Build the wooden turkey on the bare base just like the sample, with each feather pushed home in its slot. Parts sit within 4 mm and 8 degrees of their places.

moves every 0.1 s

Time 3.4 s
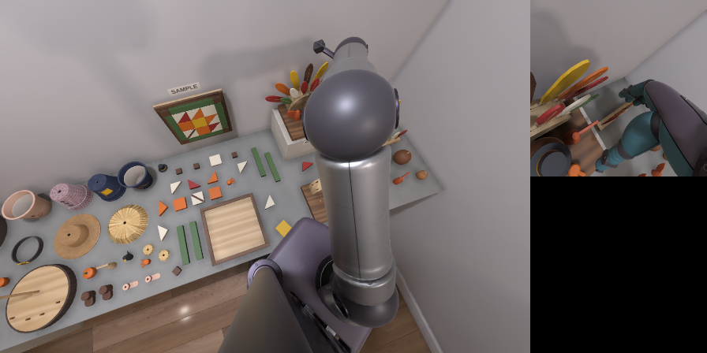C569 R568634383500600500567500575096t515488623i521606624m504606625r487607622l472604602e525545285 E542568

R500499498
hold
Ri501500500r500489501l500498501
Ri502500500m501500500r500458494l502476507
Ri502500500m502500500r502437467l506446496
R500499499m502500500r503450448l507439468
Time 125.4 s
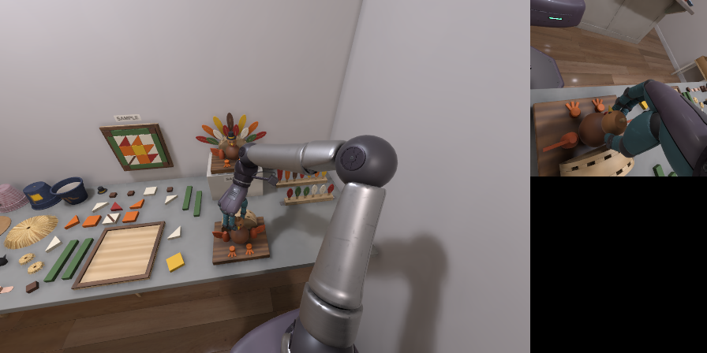C540 R471640354500600501446501416032t515522624i523570625m507569626r490543556l478542551e539553321 E480540

R500504499
R501505500
R501507500
R501508500
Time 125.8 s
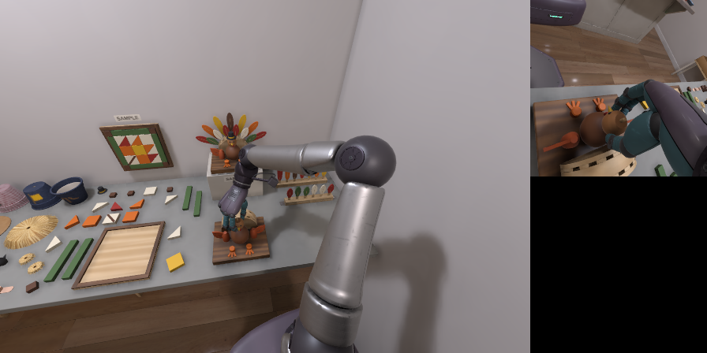C540 R471641354500600501446501416032t514522624i524570625m507569626r490543556l478542551e539554322 E480540

R500508499t502513498m499494498
R500507499
hold
hold
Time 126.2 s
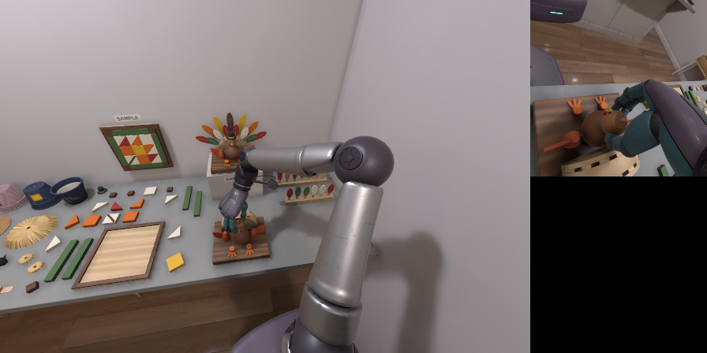C540 R471644354500600501446501416032t515522625i524570625m506568625r490543556l478542551e539555323 E480540

hold
Rt501506499i499496499m500497499
R501500499t500499500i500500501m500500501
Rt500498500i500502500m500502500
Rt500496500i500504500m500504500
Rt500493500i500508499m500510499r500499502l500499501
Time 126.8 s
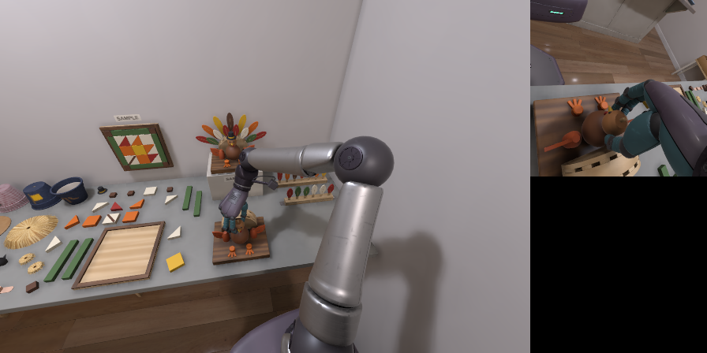C540 R471644354500600501446501416036t515520625i524572626m506570626r490543556l478542551e540555323 E480540

Rt500495500i500506500m500508500r500497503l501497503
Rr500498506l501498505
Rm500501500r500499504l500499503
R500496499t501500500l500500502
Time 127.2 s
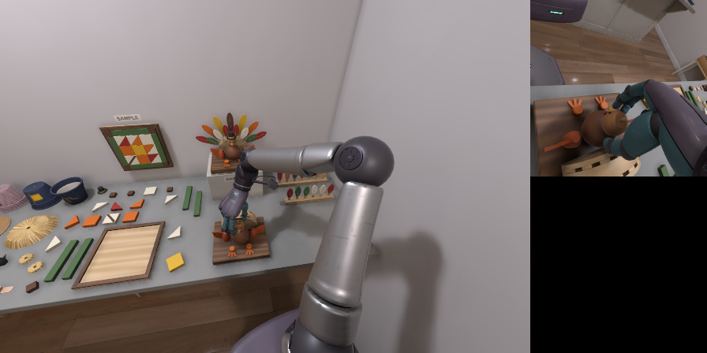C540 R471644354500600501446501416048t514515625i524578626m506578626r490541561l479539555e540555323 E480540

R500492499r500500502l500501503
R500485499
R501478500r500500502
R501475500t500502500i500498500m500499500r500500503l501499502
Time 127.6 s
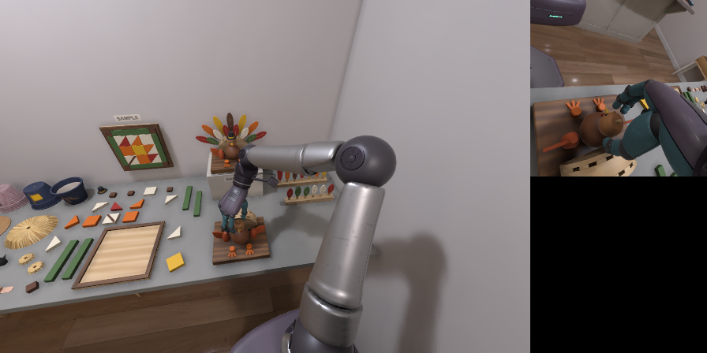C540 R471641354500600501446501416048t515515625i524578626m506578625r490541563l478540558e539554321 E480540

R501475500t500507499i499496499m500497499r500500502l501499501
R501481499t500502500i500499500m500499500r500500502l500499501
Rt500505500i500497500m500497500r499500500l500500499
Rt500501500m500497500r500500501l500500501
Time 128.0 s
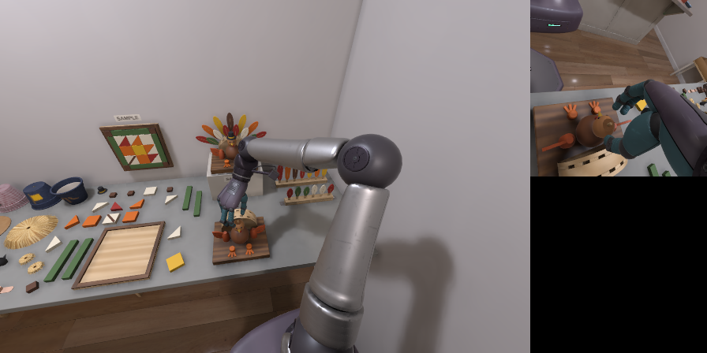C540 R471634354500600501446501416041t515519624i524575625m506576625r490540566l479539559e539552319 E480540

R500498499t500503500m500498500l501500500
Rt500499500
Rt500504500i500498500m500498500r500500499l500500499
Rt500499500i500499500m500499500r499500500l499500500 B500501500
Rl500500501 B501505500
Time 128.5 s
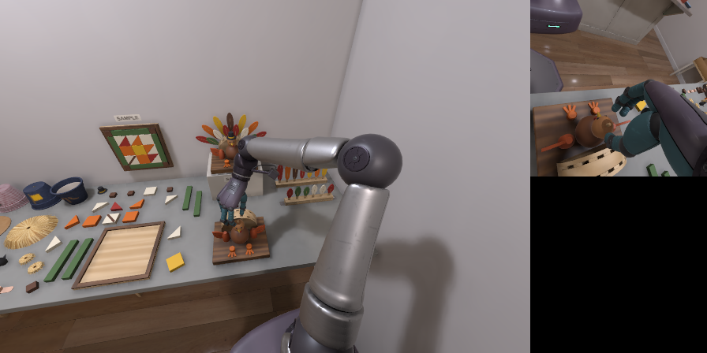C540 R471633354500600501446501416035t515522624i524572625m506573625r490540566l478539559e539551318 E480540

Ri500501500r500500501l500500501 B503512500
B506521500
B509531500
B511539501
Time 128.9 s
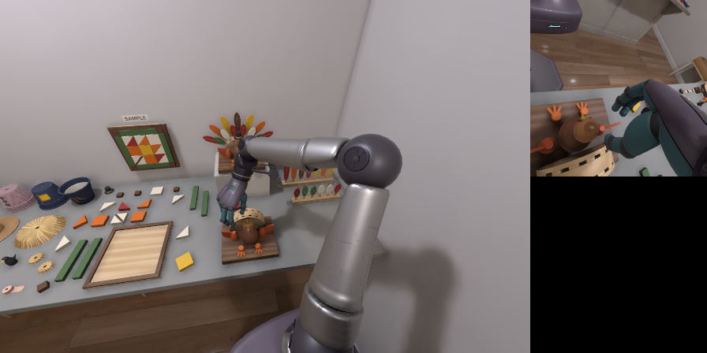C540 R474629356499600501446501416037t515520624i524573625m506573625r490540566l478539560e544548321 E480540

B513546501
B514552501
B516558500
B517562500
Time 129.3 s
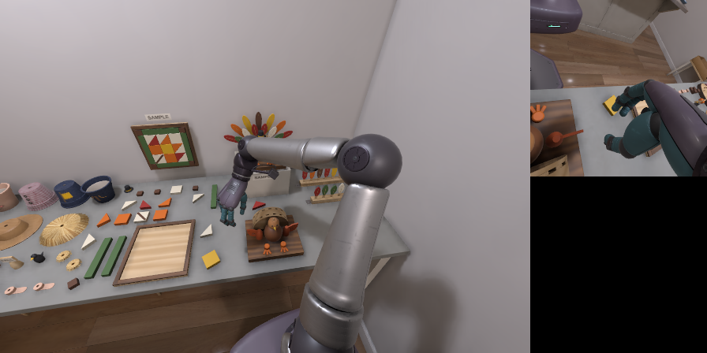C540 R470632355500600501445501417038t515520624i524573625m506573625r490540566l478539560e541550318 E480540

B518565500
B518567501
B519569501
B519569501
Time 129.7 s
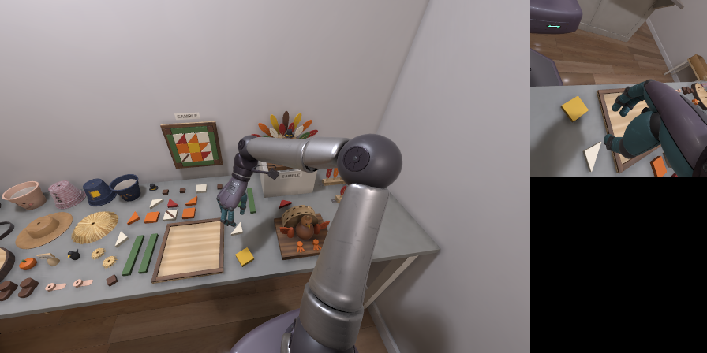C540 R474633354500600501446501416038t515520624i524573625m506573625r490540566l478539560e546551318 E480540

B519567500
B518564500
B517561501
B515556501
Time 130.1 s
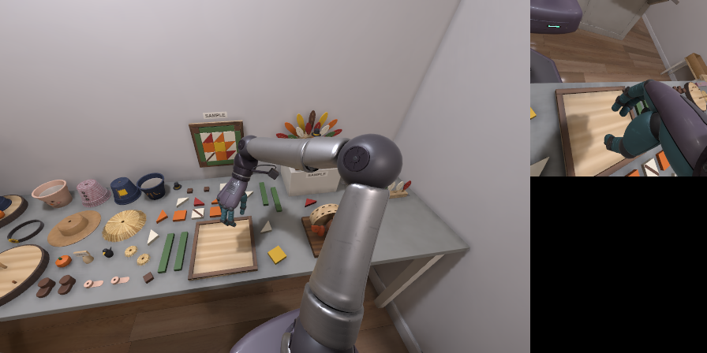C540 R473632354500600501446501416038t515520624i524573625m506573625r490540566l478539560e545550319 E480540

B513550501
B512543500
R502499500500500501500 B510536500
B508528500
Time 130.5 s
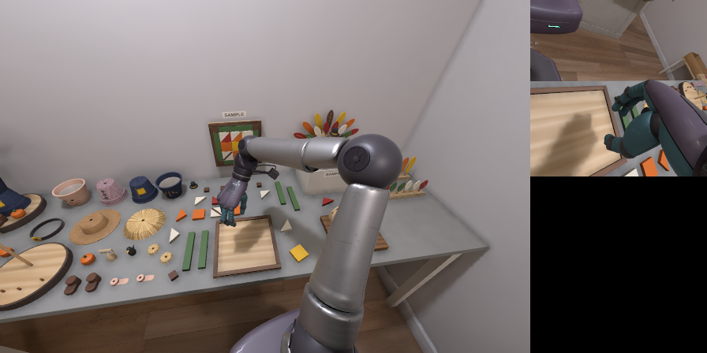C541 R475634352500600501446501416038t515520624i524573625m506573625r490540566l478539560e545552317 E480540

B505519500
B503510500
hold
hold
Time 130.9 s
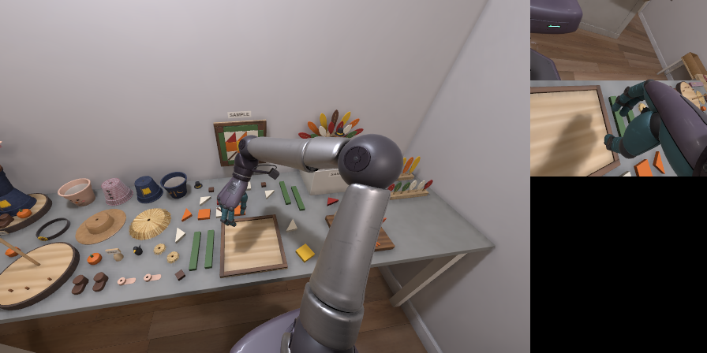C541 R473629353499600501444500417038t515520624i524573625m506573625r490540566l478539560e541547316 E480540

R501500499
hold
hold
R495501506501504500500
R489503514501509501500
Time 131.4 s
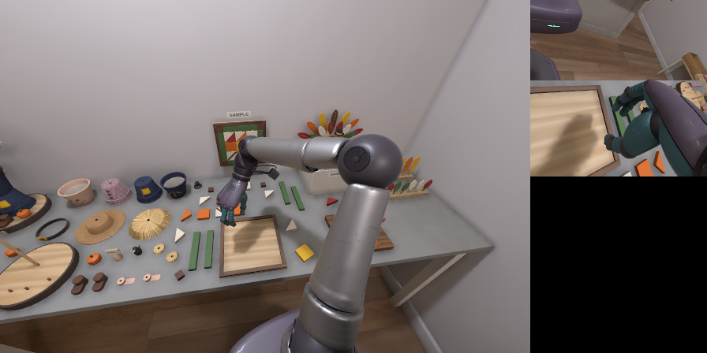C541 R473629353499600501444501417038t515520624i524573625m506573625r490540566l478539560e541547316 E480540

R480506524502515501500
R474509531503520501500
R470511537504523501500
R468511538504525502500
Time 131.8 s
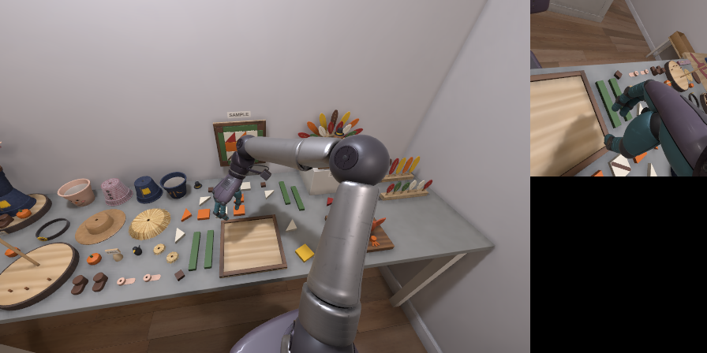C541 R466631360499600503431502427038t515520624i524573625m506573625r490540566l478539560e538550320 E480540

R467511539504525502500
R467511539504525502500
R467511539504525502500
R468511539504525502500
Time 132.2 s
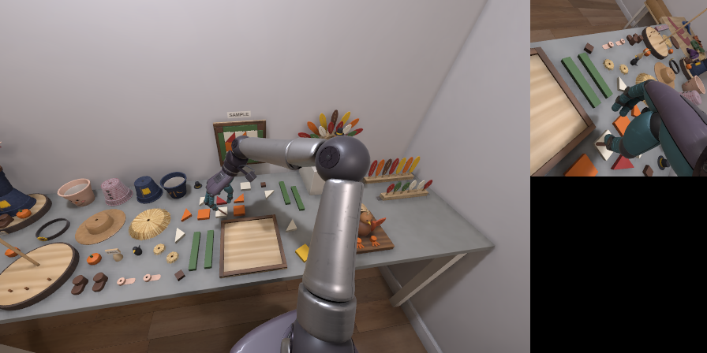C541 R455636375499600508412503452038t515520624i524573625m506573625r490540566l478539560e533553325 E480540

R467511539504525502500
R467511539504525502500
R467511539504525503500
R467511539505525503500
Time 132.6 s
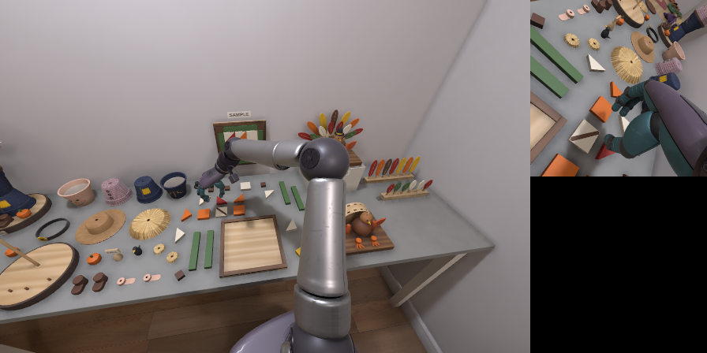C541 R444640388500599511403503478038t515520624i524573625m506573625r490540566l478539560e525557330 E480540

R468511540505525504500
R468510540505525504500
R468511539505525504500
R467510539505525505500
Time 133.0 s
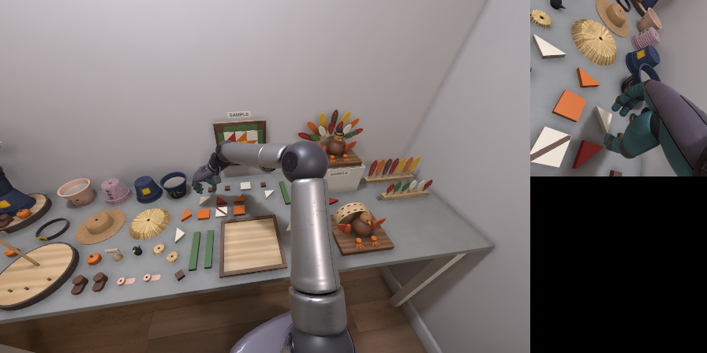C541 R434643401500599516400499505038t515520624i524573625m506573625r490540566l478539560e516560333 E480540

R467511539505525505500
R467510539504525505500
R468511539504525505500
R467511539505525505500
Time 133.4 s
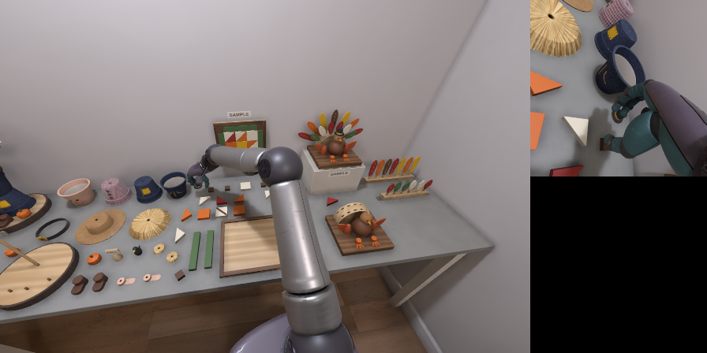C541 R424647414500598519406494532038t515520624i524573625m506573625r490540566l478539560e503565335 E480540

R468512539505524504500
R469513537505522504500
R476516530504517503500
R484520520503511502500
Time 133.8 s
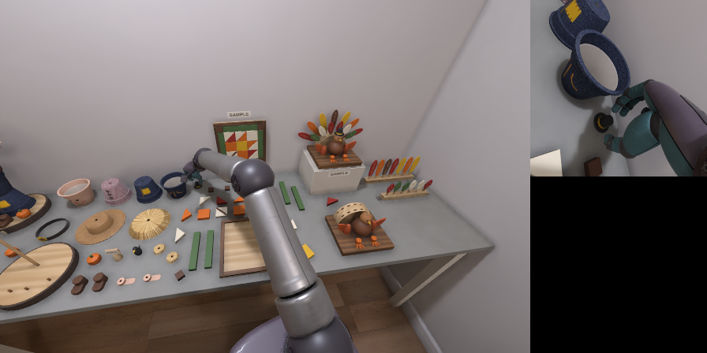C541 R415651427501597524417488554036t515520624i523570625m506573625r490540566l478539560e488574335 E480540

R490517510
R497511504501502500500i501502500
R499504500i501502500
hold
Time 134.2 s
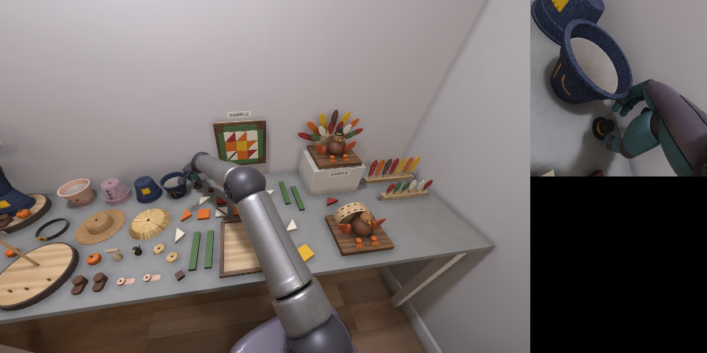C541 R412656430501597525420486558037t515520624i523572625m506573625r490540566l478539560e485579336 E480540

hold
R500507499
R501513500
R501518501
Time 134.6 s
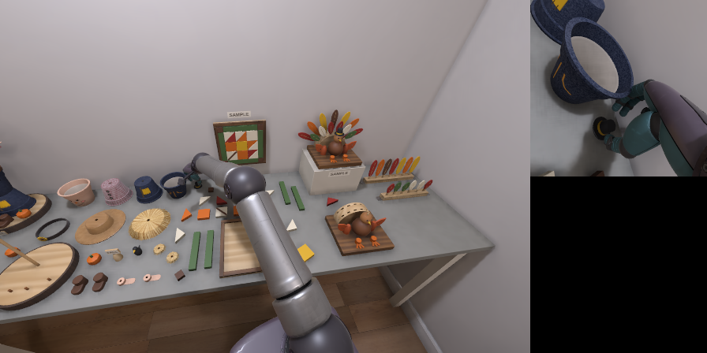C541 R412657430501597525420486558038t515520624i524573625m506573625r490540566l478539560e484580336 E480540

R501520502
R501515501
hold
hold
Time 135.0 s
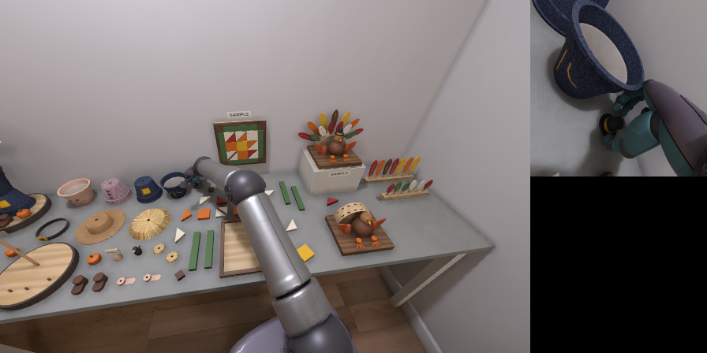C541 R413662431501597525420486558038t515520624i524574625m506573625r490540566l478539560e484583338 E480540

hold
Rt500505500i500495500m500495500
hold
Rt500505500i500495500m500495500
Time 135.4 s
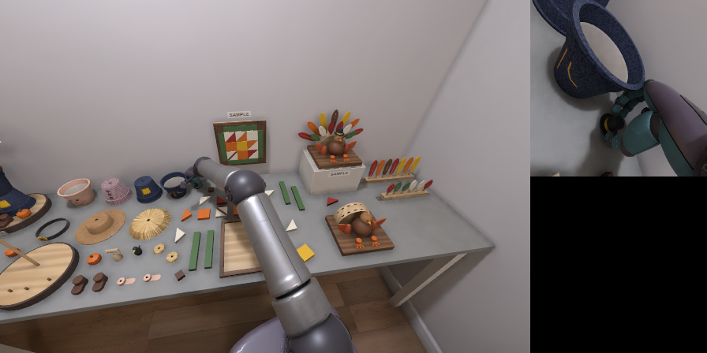C541 R413662431501597525420486558030t515525624i524570625m506569625r490540566l478539560e484583338 E480540

Rt500504500i500495500m500495500
Rt500504500i500495500m500495500
Rt499504500i500495500m500495500
Rt499504500i500495500m500495500
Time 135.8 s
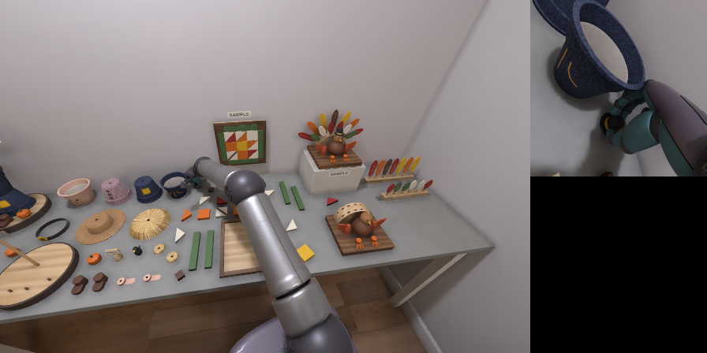C541 R413662431501597525420486558020t515529624i524564625m506563625r490540566l478539560e484583338 E480540

Rt500504500i500495500m500495500
Rt500499500i500495500m500501500
Rt500503499i499499499m500498499
Rt501509498i499498499m500496498r500500498l501500498
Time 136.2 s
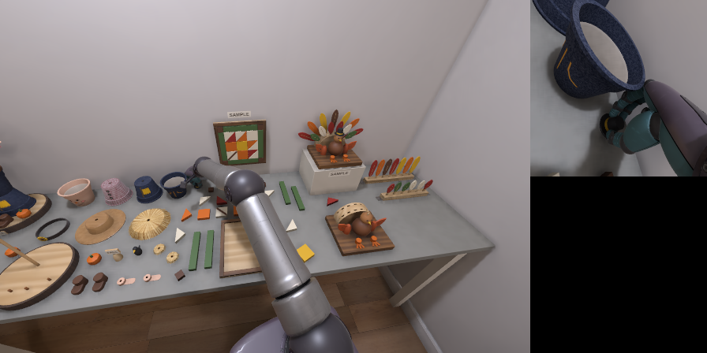C541 R413662431501597525420486558019t515528625i524561626m506562626r490540566l478539560e484583338 E480540

Rt501514497i499496499m500494498r500500497
R501499498t501514496i499494498r500500497l501500497
R501495497i499493498m500493497r500500497
R501489496r500500497l501500497
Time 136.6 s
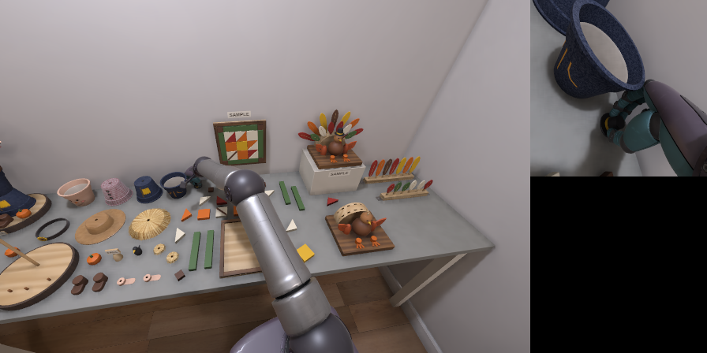C541 R413662431502597524420487558016t515530624i524561625m506562625r490540563l479539557e484583338 E480540

R500482494r500500497
R500477493i499494498r500500497l501501498
R500474491r500500497l500500498
R500474491
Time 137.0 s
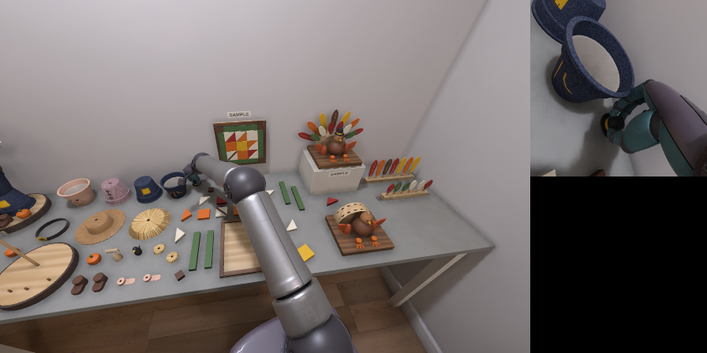C541 R413655429502597525420487558016t515530624i523561625m506562625r490540559l479539554e484579336 E480540

R500479492r500501497l500500498
hold
hold
Rr499501499l500501499
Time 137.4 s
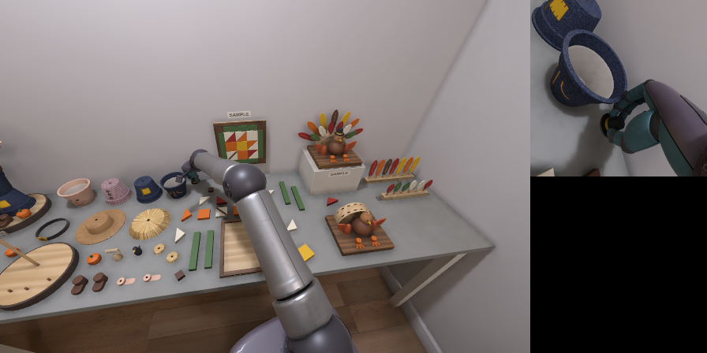C541 R412652428502597525420486558016t515530624i523561625m506562625r490541557l479539552e485576334 E480540

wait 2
R509492495500500499500r500502499l500501499
R519485491500502500500
R533475486500504500500
R545467482499506500500t501511497i500496499m500494498l500501500
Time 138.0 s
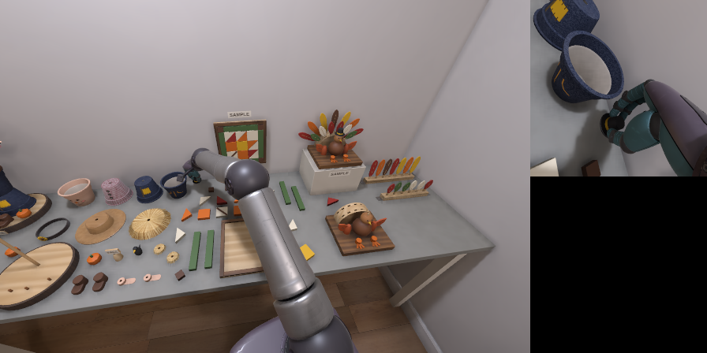C541 R417648426502597525421487560016t515530624i524561625m506562625r490543556l478541551e488570332 E480540

R552462480499507500500t501509498m500495499
R555460478499508500500t501510498
R556460478499508500500t501511497m499494497
R556460478499508500500t501513496i499495498m499493497
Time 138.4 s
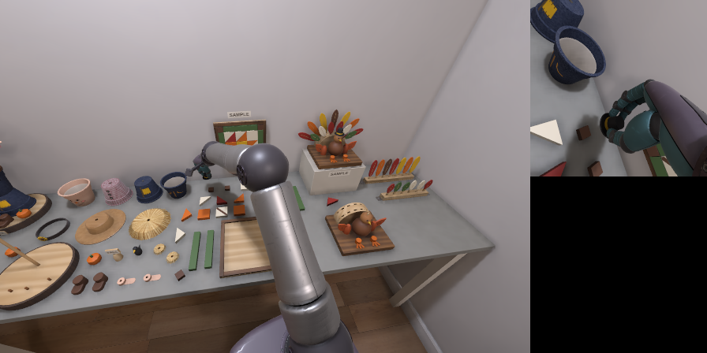C541 R433636420504597524426487566016t515530625i524561625m506562626r490543556l478542551e497554322 E480540

R556460478499508500500
R556460478499508500500
R557461477498508500500
R558463477498508500500
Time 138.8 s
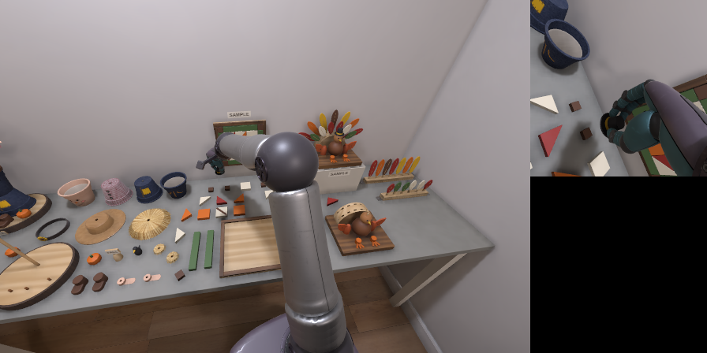C541 R451624413506597523432487572016t515530624i524561625m506562625r490543556l478542551e506543310 E480540

R560468476498508500500
R562474476499508500500
R564483475499508500500
R566489474499508500500t501511497m500494498
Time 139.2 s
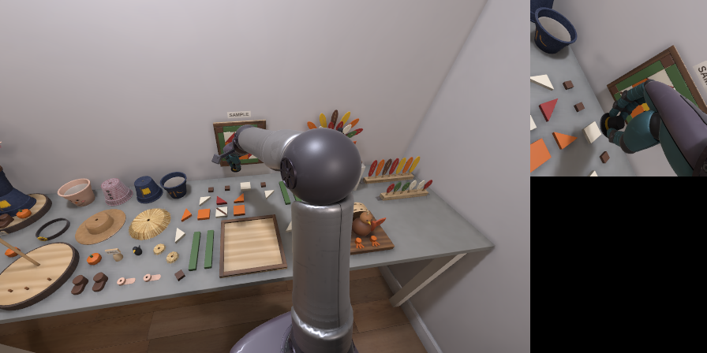C541 R470615405507598521439488578016t515530624i524561625m506562625r490543556l478542551e515535297 E480540

R566495473499508500500t501510498i499496499
R567497473499508499500t501509498m500495498
R567499473499508499500
R567499473499508499500t501510497
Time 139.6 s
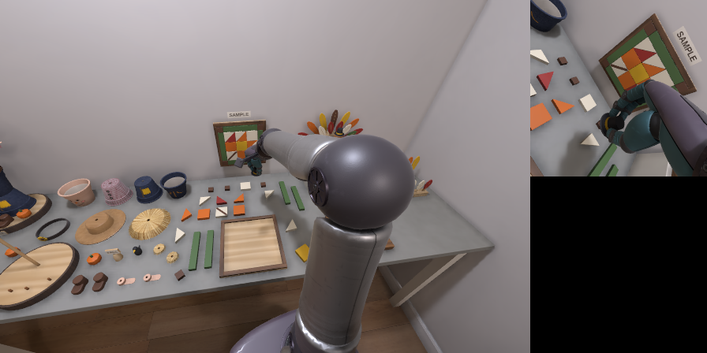C541 R491614396509598519446488583016t515530625i524561625m506562625r490543556l478542551e521532285 E480540

R566500473500508500500
R566499474500508500500
R566500473500508500500
R567500473499508500500
